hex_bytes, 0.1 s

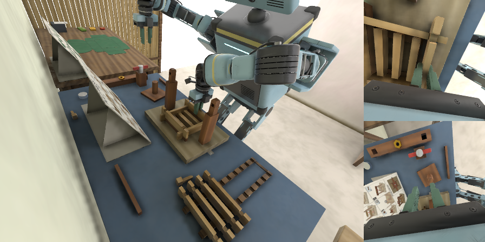R -159 269 938, -1 100 -1, 81 1 59, 28. L 133 490 659, -1 100 -1, 80 1 60, 11. Base. Camera 567, 7 65 76, 99 -11 0

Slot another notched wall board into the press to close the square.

800800800800800800BF48007FF825800800800FF0800800800
